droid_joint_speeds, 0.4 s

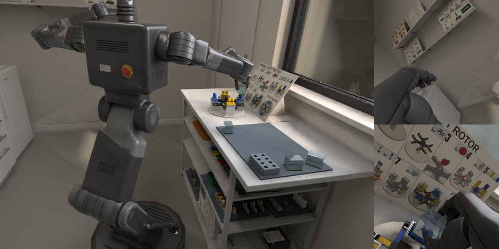R joints 68 34 -64 68 31 -93 87, 615 -350 982, 0 0 -100, 48 -88 0, 22, tips 17 21 125, 14 69 125, 7 45 63, -10 43 56, -22 42 51. L joints 57 83 -28 132 29 -111 71, 378 501 1272, 33 47 -82, -47 -67 -57, 96, tips 15 12 123, 21 -106 124, 4 -106 125, -13 -107 122, -28 -104 102. Torso joints 376. Base. Camera -824 -607 1367, 84 35 -41, 40 -91 4

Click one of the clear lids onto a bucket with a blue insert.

[-0.09, -0.02, 0.00, -0.06, -0.01, 0.12, -0.02, 0.93, -0.003, 0.002, -0.002, 0.000, 0.000, 0.000, 0.000, 0.000, 0.000, 0.000, 0.000, 0.000, 0.000, 0.000, 0.000, 0.00, 0.00, 0.00, 0.00, 0.00, 0.00, 0.00, 0.00, 0.000, 0.000, 0.000, 0.000, 0.000, 0.000, 0.000, 0.000, 0.000, 0.000, 0.000, 0.000, 0.000, 0.000, 0.000, 0.000, 0.000, 0.000, 0.000]
